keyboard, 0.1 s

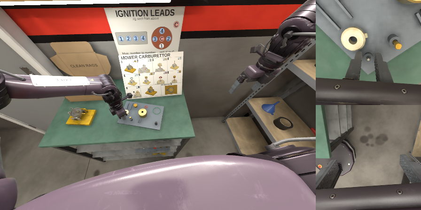R 403 365 343, 0 100 0, 98 0 18, 110. L -224 598 326, 0 100 0, 58 0 -81, 22. Base. Camera 631, 0 82 57, 100 0 0

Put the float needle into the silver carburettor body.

L> x20
